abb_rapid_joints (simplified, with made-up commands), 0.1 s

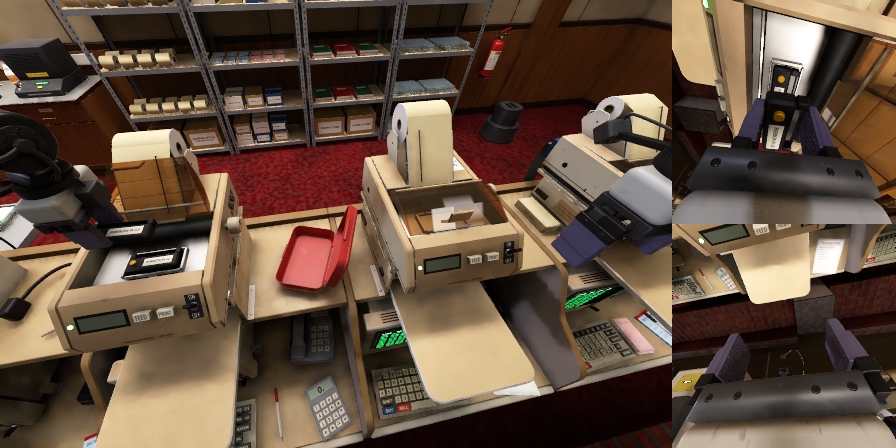R joints 156 72 -126 120 -61 105 -134, 352 -380 404, 0 0 -100, 0 -100 0, 94. L joints 122 44 -122 81 -66 86 -60, 588 337 317, 0 0 -100, 100 0 0, 45. Torso joints 552. Base. Camera 237 -15 649, 65 -13 -75, -19 -98 0
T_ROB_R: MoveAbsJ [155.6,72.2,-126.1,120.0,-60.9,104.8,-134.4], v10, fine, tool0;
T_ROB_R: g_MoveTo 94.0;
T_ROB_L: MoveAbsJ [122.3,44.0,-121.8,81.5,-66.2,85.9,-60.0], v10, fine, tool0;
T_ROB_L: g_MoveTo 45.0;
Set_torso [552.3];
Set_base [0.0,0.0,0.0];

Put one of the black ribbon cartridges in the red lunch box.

T_ROB_R: MoveAbsJ [155.5,72.1,-126.1,119.9,-60.9,104.7,-134.4], v300, fine, tool0;
T_ROB_L: MoveAbsJ [122.3,44.0,-121.8,81.3,-66.2,86.0,-60.1], v300, fine, tool0;
T_ROB_L: g_MoveTo 39.0;
Set_base [-0.6,-55.2,0.0];
